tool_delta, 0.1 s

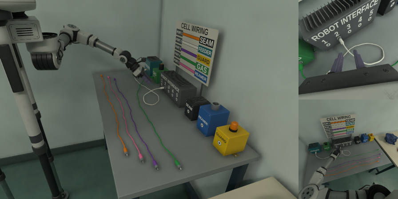R 13 484 1152, 71 70 -5, -6 0 -100, 32. Base. Camera 583, 1 48 88, 100 -3 0

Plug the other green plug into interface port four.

R509559511489500509500 B500500500
